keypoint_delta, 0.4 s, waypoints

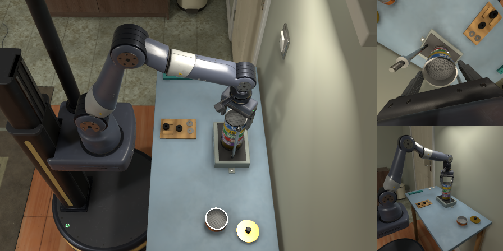R 169 1087 723, 1 100 0, -80 0 61, 88. Base. Camera 1284, 1 84 54, 100 -1 0

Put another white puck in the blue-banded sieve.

R501492499503500498496500504 B500500500
